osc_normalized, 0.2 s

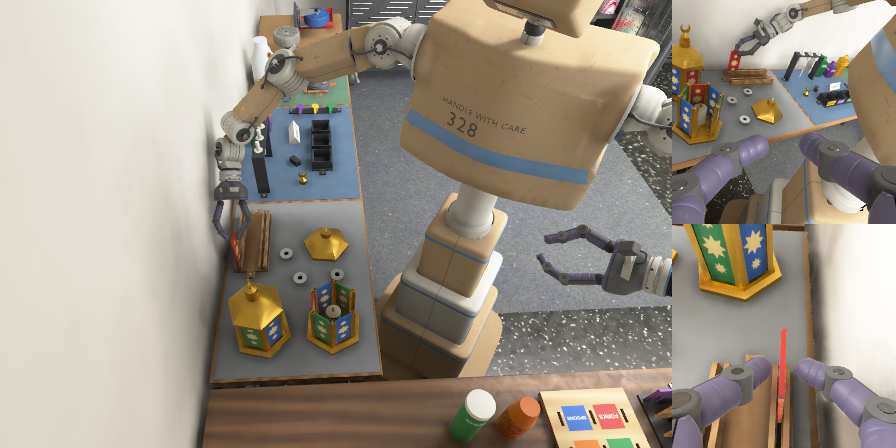R 399 -537 123, 63 44 -64, 58 -82 0, 15, tips 0 -16 146, 0 16 146. L 289 184 444, -10 -93 -36, -92 -5 39, 20, tips 0 18 146, 0 -18 146. Base. Camera 886 114 1074, -54 -35 -77, -53 85 0

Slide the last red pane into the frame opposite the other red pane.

[0.001, 0.003, 0.001, 0.000, 0.000, 0.000, 0.79, 0.000, 0.016, 0.004, 0.000, -0.020, 0.004, 0.000, 0.000, 0.000, 0.000, 0.000, 0.000, 0.69, 0.000, 0.000, 0.000, 0.000, 0.000, 0.000, 0.000, 0.000, 0.000]
